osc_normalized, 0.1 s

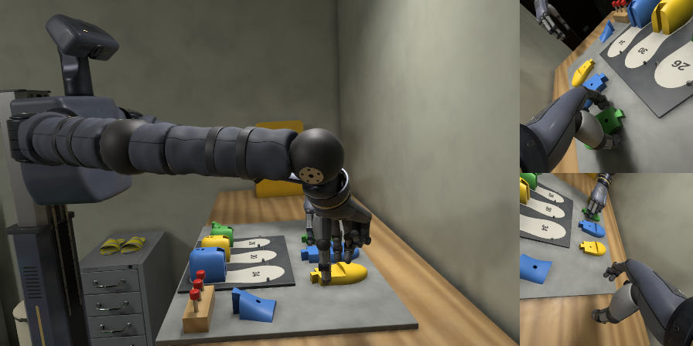R 671 -408 137, 0 0 -100, 42 91 0, 68, tips 15 5 125, 24 88 126, 7 88 125, -10 40 66, -21 39 59. L 658 31 32, -1 0 -100, 1 100 0, 62, tips 15 -8 125, 23 -85 125, 6 -85 125, -10 -40 66, -22 -39 60. Camera 608 -1006 402, -8 98 -17, 100 7 -6

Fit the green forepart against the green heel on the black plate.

[0.000, 0.000, 0.000, 0.000, 0.000, 0.000, -0.42, 0.000, 0.000, 0.000, 0.000, 0.000, 0.000, 0.000, 0.000, 0.000, 0.000, 0.000, 0.000, 0.000, 0.000, 0.000, -0.001, 0.004, -0.002, 0.000, 0.000, 0.000, -0.27, 0.000, 0.000, 0.000, 0.000, 0.000, 0.000, 0.000, 0.000, 0.000, 0.000, 0.000, 0.000, 0.000, 0.000, 0.000]
